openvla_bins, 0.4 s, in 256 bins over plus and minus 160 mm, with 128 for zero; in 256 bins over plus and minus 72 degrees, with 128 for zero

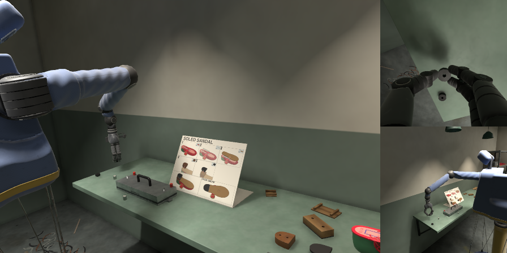R -493 213 1799, 8 98 20, 41 15 -90, 20, tips 0 -23 177, 15 19 178, -15 20 178. Base. Camera 620, -8 -98 -20

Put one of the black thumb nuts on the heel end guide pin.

147 115 85 125 90 120 8 128 131 127 128 126 127 128 126 128 128 128 128
